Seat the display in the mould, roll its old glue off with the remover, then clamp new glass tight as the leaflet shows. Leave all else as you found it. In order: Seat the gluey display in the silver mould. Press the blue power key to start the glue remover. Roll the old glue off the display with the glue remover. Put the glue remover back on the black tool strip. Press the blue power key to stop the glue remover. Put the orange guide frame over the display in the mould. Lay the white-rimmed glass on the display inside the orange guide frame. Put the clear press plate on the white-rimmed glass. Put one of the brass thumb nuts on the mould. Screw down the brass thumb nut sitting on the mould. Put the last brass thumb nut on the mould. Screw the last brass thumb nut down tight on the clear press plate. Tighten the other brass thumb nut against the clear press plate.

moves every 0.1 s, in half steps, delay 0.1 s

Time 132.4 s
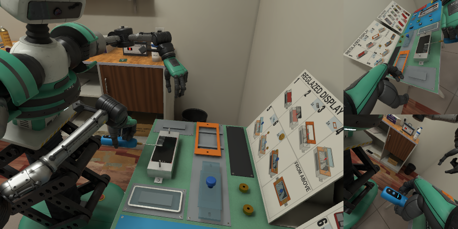C531 R454621403486599502513500599027t515527624i523569625m506569625r491533587l479539594e412590313 L503599460501600499441501581042t515482624i524425625m506424625r490460566l479461560e439563547

hold
R500500497
R500500494
R498502493
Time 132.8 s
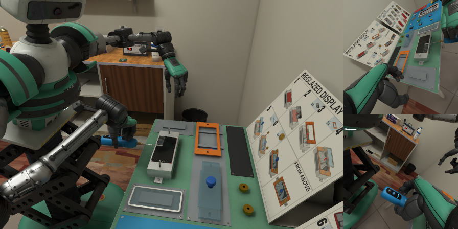C531 R454620403486599502513500599027t515527624i523569625m506569625r491533587l479539594e411590312 L503599460501600499441501581042t515482624i524425625m506424625r490460566l479461560e439563547

R498502493
hold
hold
hold
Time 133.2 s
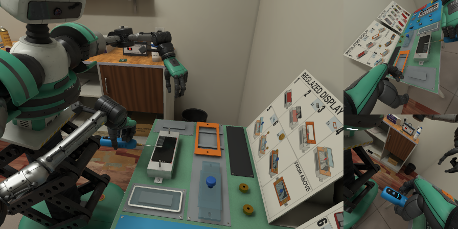C531 R454621402486599502513500599027t515527624i523569625m506569625r491533587l479539594e410589312 L503599460501600499441501581042t515482624i524425625m506424625r490460566l479461560e439563547

hold
R500500500
hold
hold
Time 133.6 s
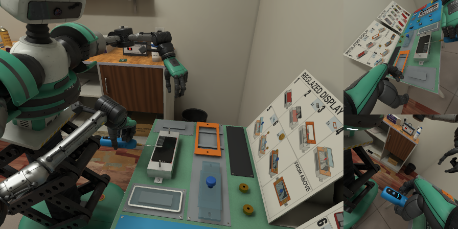C531 R454621402486599502513500599027t515527624i523569625m506569625r491533587l479539594e410589312 L503599460501600499441501581042t515482624i524425625m506424625r490460566l479461560e439563547

hold
hold
hold
hold
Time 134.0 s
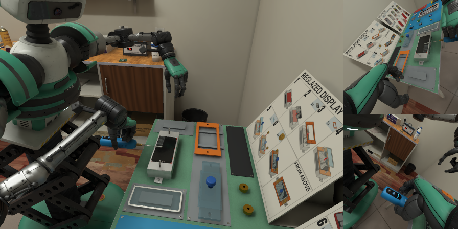C531 R454621402486599502513500599027t515527624i523569625m506569625r491533587l479539594e410589312 L503599460501600499441501581042t515482624i524425625m506424625r490460566l479461560e439563547

hold
hold
hold
hold
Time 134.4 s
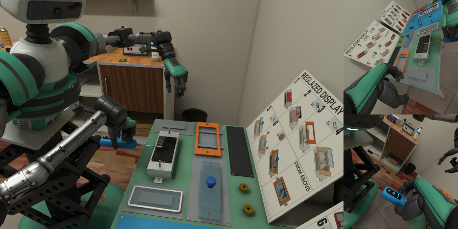C531 R454621402486599502513500599027t515527624i523569625m506569625r491533587l479539594e410589312 L503599460501600499441501581042t515482624i524425625m506424625r490460566l479461560e439563547

hold
hold
hold
hold
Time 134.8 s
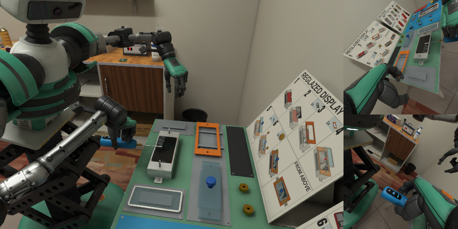C531 R454621402486599502513500599027t515527624i523569625m506569625r491533587l479539594e410589312 L503599460501600499441501581042t515482624i524425625m506424625r490460566l479461560e439563547

R500500503
R500500503500500506500
hold
R502500501
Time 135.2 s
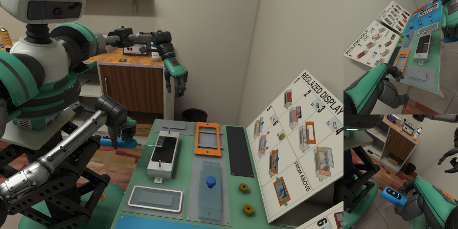C531 R454620402485599502513500599027t515527624i523569625m506569625r491533587l479539594e411590312 L503599460501600499441501581042t515482624i524425625m506424625r490460566l479461560e439563547

hold
R500502503
R500502503
hold
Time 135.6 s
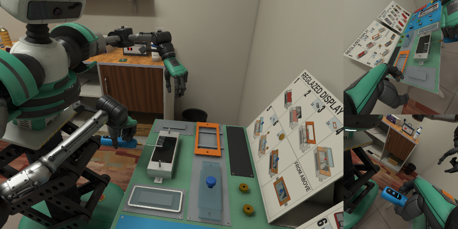C531 R454620403485599502514500599027t515527624i523569625m506569625r491533587l479539594e412590312 L503599460501600499441501581042t515482624i524425625m506424625r490460566l479461560e439563547

R500500503
hold
R500502503
hold
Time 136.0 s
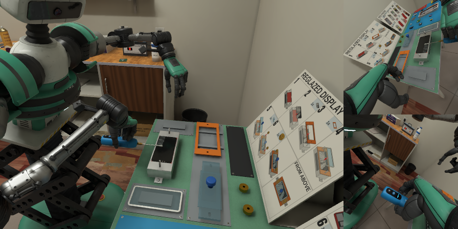C531 R454620403485599502514500599027t515527624i523569625m506569625r491533587l479539594e412590313 L503599460501600499441501581042t515482624i524425625m506424625r490460566l479461560e439563547

R500502503
hold
R500500503
hold
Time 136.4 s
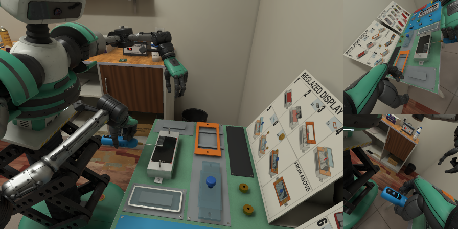C531 R454621403486599502514500599027t515527624i523569625m506569625r491533587l479539594e412590313 L503599460501600499441501581042t515482624i524425625m506424625r490460566l479461560e439563547

R500500503
R497502503
hold
R499502502
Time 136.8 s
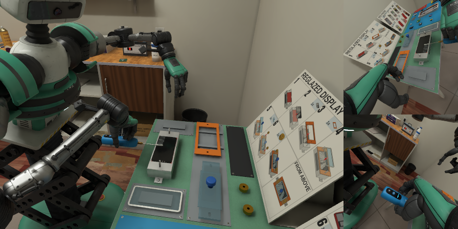C531 R454620404485599502514500599027t515527624i523569625m506569625r491533587l479539594e413591313 L503599460501600499441501581042t515482624i524425625m506424625r490460566l479461560e439563547

R500500503
hold
R500500503
R500502503
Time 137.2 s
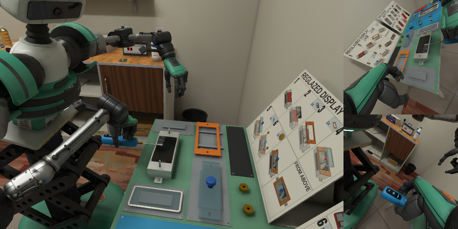C531 R454620404485599502514500599027t515527624i523569625m506569625r491533587l479539594e413591313 L503599460501600499441501581042t515482624i524425625m506424625r490460566l479461560e439563547

R500502503
hold
R500500503
hold
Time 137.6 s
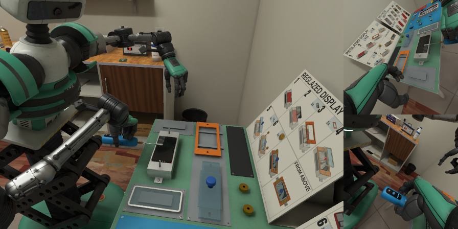C531 R454620405485599502514500599027t515527624i523569625m506569625r491533587l479539594e413591314 L503599460501600499441501581042t515482624i524425625m506424625r490460566l479461560e439563547

hold
R500502503
hold
hold
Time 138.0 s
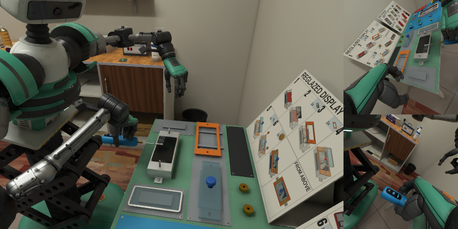C531 R454620405485599502514500599027t515527624i523569625m506569625r491533587l479539594e414591314 L503599460501600499441501581042t515482624i524425625m506424625r490460566l479461560e439563547

R500500503
hold
hold
R500502503
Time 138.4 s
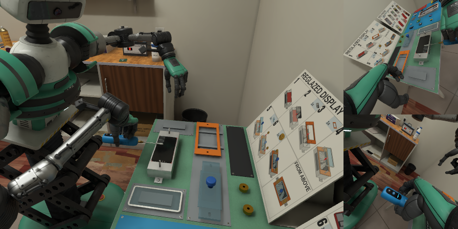C531 R454620406485599502514500599027t515527624i523569625m506569625r491533587l479539594e414592314 L503599460501600499441501581042t515482624i524425625m506424625r490460566l479461560e439563547

hold
hold
R500500503
hold
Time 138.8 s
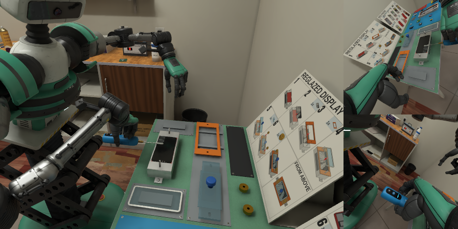C531 R454620406485599502514500599027t515527624i523569625m506569625r491533587l479539594e414592315 L503599460501600499441501581042t515482624i524425625m506424625r490460566l479461560e439563547

hold
R499502502
R500502503
hold
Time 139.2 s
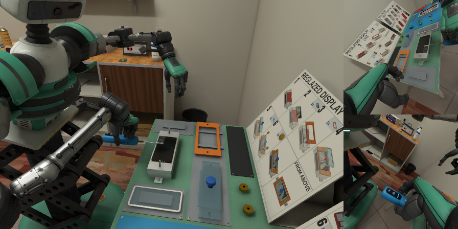C531 R454620406485599502514500599027t515527624i523569625m506569625r491533587l479539594e415592315 L503599460501600499441501581042t515482624i524425625m506424625r490460566l479461560e439563547

R500500503
hold
hold
R500502503
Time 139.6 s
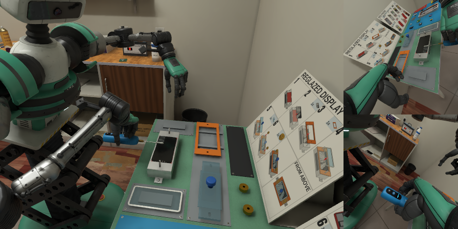C531 R455620407485599502514500599027t515527624i523569625m506569625r491533587l479539594e415592315 L503599460501600499441501581042t515482624i524425625m506424625r490460566l479461560e439563547

hold
R499500504
hold
hold
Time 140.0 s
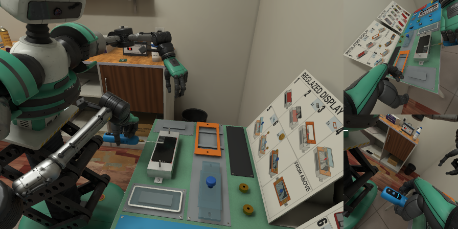C531 R455620407485599502514500599027t515527624i523569625m506569625r491533587l479539594e416592315 L503599460501600499441501581042t515482624i524425625m506424625r490460566l479461560e439563547

R500502503
hold
R500502503
hold
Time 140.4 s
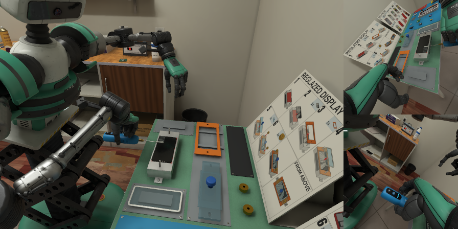C531 R455620408485599502514500599027t515527624i523569625m506569625r491533587l479539594e416593316 L503599460501600499441501581042t515482624i524425625m506424625r490460566l479461560e439563547

R500500503
R500500503
hold
hold
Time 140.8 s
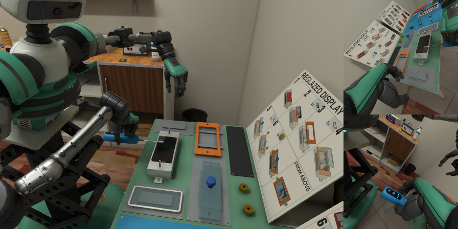C531 R455620408485599502514500599027t515527624i523569625m506569625r491533587l479539594e416593316 L503599460501600499441501581042t515482624i524425625m506424625r490460566l479461560e439563547

hold
R499502502
R500502503
hold
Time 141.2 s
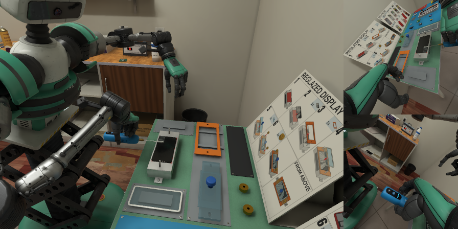C531 R455620408485599502514500599027t515527624i523569625m506569625r491533587l479539594e416593316 L503599460501600499441501581042t515482624i524425625m506424625r490460566l479461560e439563547

R500500503
hold
hold
hold
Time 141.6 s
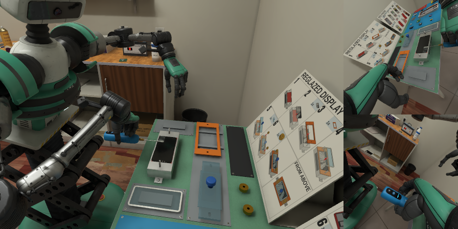C531 R455620409485599502514500599027t515527624i523569625m506569625r491533587l479539594e417593316 L503599460501600499441501581042t515482624i524425625m506424625r490460566l479461560e439563547

hold
hold
hold
hold
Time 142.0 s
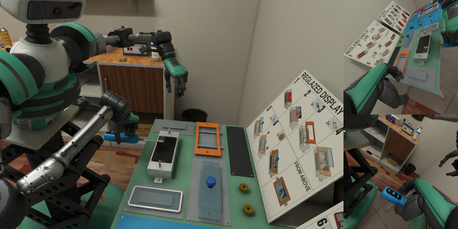C531 R455620409485599502514500599027t515527624i523569625m506569625r491533587l479539594e417593316 L503599460501600499441501581042t515482624i524425625m506424625r490460566l479461560e439563547

hold
hold
hold
hold
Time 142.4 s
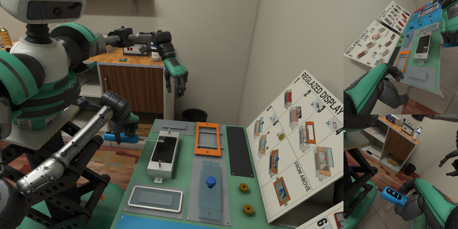C531 R455620409485599502514500599027t515527624i523569625m506569625r491533587l479539594e417593316 L503599460501600499441501581042t515482624i524425625m506424625r490460566l479461560e439563547

hold
hold
hold
hold
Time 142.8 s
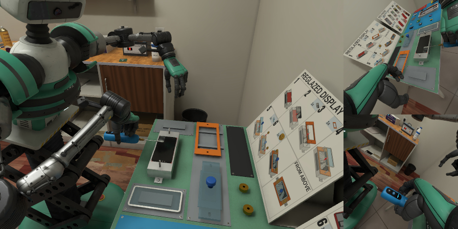C531 R455620409485599502514500599027t515527624i523569625m506569625r491533587l479539594e417593316 L503599460501600499441501581042t515482624i524425625m506424625r490460566l479461560e439563547

hold
hold
hold
hold
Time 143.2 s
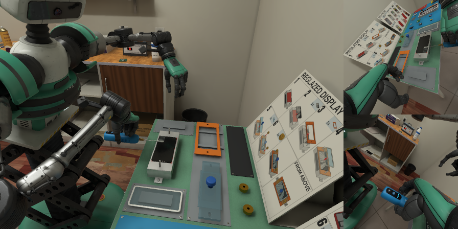C531 R455620409485599502514500599027t515527624i523569625m506569625r491533587l479539594e417593316 L503599460501600499441501581042t515482624i524425625m506424625r490460566l479461560e439563547

hold
R500502503500498506500
hold
hold
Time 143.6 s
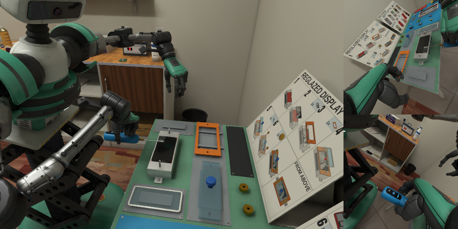C531 R455620409485599502513500599027t515527624i523569625m506569625r491533587l479539594e417593317 L503599460501600499441501581042t515482624i524425625m506424625r490460566l479461560e439563547

Rr500502503
R500502503r500503505l502500499
Rr499504507
Rr499505508l501500500
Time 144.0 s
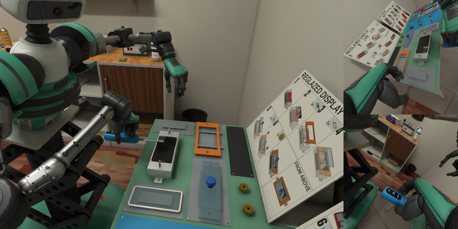C531 R455621410484599502513500599027t515527624i523569625m506569625r491533586l480538593e418594317 L503599460501600499441501581042t515482624i524425625m506424625r490460566l479461560e439563547

R500500503r499506509
hold
R500502503
hold
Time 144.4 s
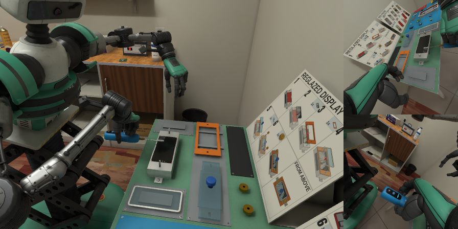C531 R455620410484599502513500599027t515527624i523569625m506569625r491533586l479538594e418594317 L503599460501600499441501581042t515482624i524425625m506424625r490460566l479461560e439563547

R500502503
Rr500502503
R500500503r499503505
Rr499504507
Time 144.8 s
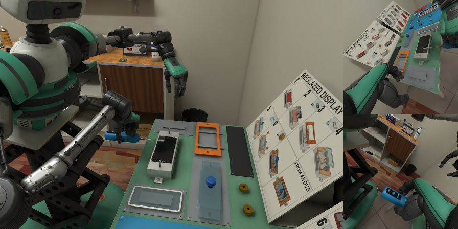C531 R455621410485599502513500599027t515527624i523569625m506569625r491533585l479538593e418594318 L503599460501600499441501581042t515482624i524425625m506424625r490460566l479461560e439563547

R500500503r499506509
hold
R499502502
R499502502
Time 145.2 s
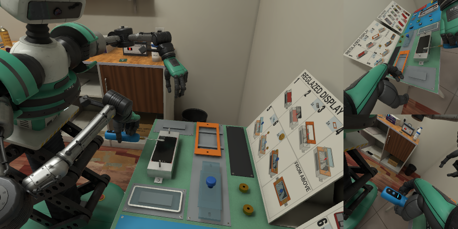C531 R455620411484599502513500599027t515527624i523569625m506569625r491533586l479538593e419594318 L503599460501600499441501581042t515482624i524425625m506424625r490460566l479461560e439563547

R499502504
Rr500503505
Rr500504507l501501500
R500500503r499505508
